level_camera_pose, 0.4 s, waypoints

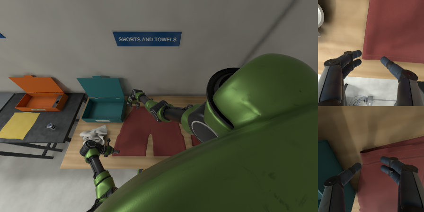R -246 929 529, 0 100 0, 99 0 -14, 44, tips 0 -31 145, 12 30 146, -12 30 146. L -368 930 102, 0 100 0, 100 0 0, 44, tips 0 31 145, 12 -30 147, -12 -30 147. Base. Head -35 60. Camera 981, 0 87 50, 100 0 0
R438732382500600500599500486044t500500500i500500500m500500500 L408732275500600500600500500044t500500500i500500500m500500500 B500500500 E500500

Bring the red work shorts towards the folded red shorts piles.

R437738383499600500599501486044t500500501 L407740276500600500600500500044
